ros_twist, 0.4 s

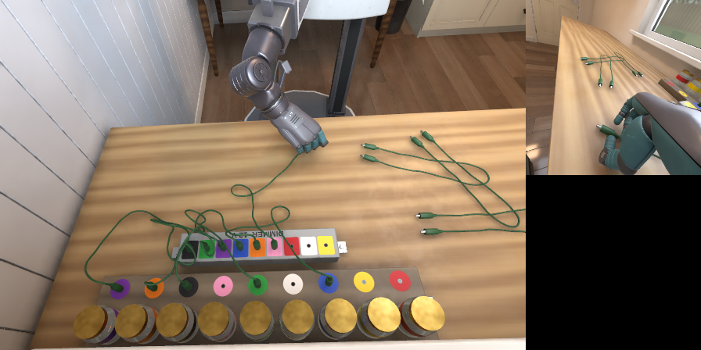R 536 11 10, -24 17 -96, 56 83 0, 7, tips 18 29 104, 18 67 105, 6 36 87, -8 31 78, -18 32 70. Base. Camera 1026 -17 582, -55 -11 -83, -12 99 -5

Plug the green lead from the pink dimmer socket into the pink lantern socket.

twist: {linear: {x: -0.001, y: 0.004, z: -0.033}, angular: {x: 0.00, y: 0.00, z: 0.00}}
gripper: {position: 0.007}
thumb: {thumb_x: 0.000, thumb_y: 0.000, thumb_z: 0.000}
index: {index_x: 0.000, index_y: 0.000, index_z: 0.000}
middle: {middle_x: 0.000, middle_y: 0.000, middle_z: 0.000}
ring: {ring_x: 0.000, ring_y: 0.000, ring_z: 0.000}
little: {little_x: 0.000, little_y: 0.000, little_z: 0.000}
cmd_vel: {linear: {x: 0.000, y: 0.000}, angular: {z: 0.000}}
